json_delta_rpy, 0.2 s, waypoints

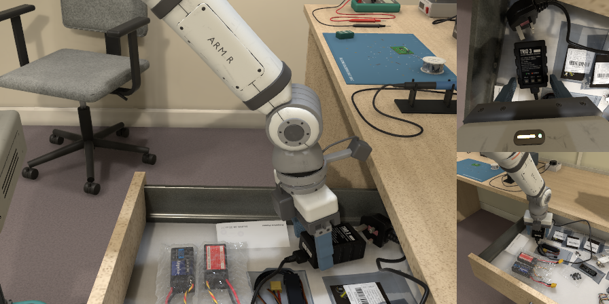R 184 667 27, -2 21 -98, 99 13 1, 72. Camera 749 425 522, -86 17 -49, 19 98 0

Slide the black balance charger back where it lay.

{"arm": {"position": {"x": 0.2, "y": -2.0, "z": 9.4}, "rotation": {"roll": -0.2, "pitch": 0.2, "yaw": 0.1}}}
